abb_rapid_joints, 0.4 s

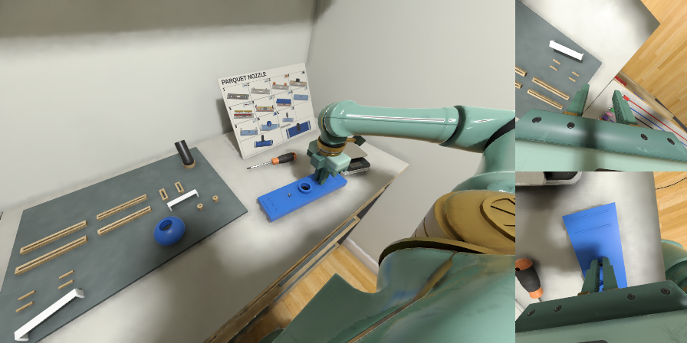R joints 93 94 -86 127 117 -104 -15, 369 -432 51, -1 -6 -100, -99 15 0, 8. L joints 139 70 -116 114 139 -111 100, 459 354 159, 1 0 -100, -39 92 -1, 43. Torso joints 213. Base. Head -37 44. Camera 188 -49 449, 57 -43 -70, -60 -80 0
T_ROB_R: MoveAbsJ [93.5,93.5,-86.4,127.0,116.8,-104.4,-14.6], vmax, fine, tool0;
T_ROB_R: g_MoveTo 7.8;
T_ROB_L: MoveAbsJ [138.6,69.6,-116.4,113.9,138.9,-110.7,100.3], vmax, fine, tool0;
T_ROB_L: g_MoveTo 43.0;
Set_torso [212.9];
Set_base [0.0,0.0,0.0];
Set_head [-36.8,44.2];

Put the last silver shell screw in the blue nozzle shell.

T_ROB_R: MoveAbsJ [93.4,93.5,-86.5,127.1,116.5,-104.2,-14.5], vmax, fine, tool0;
T_ROB_R: g_MoveTo 22.8;
Set_base [-0.2,-0.2,0.0];
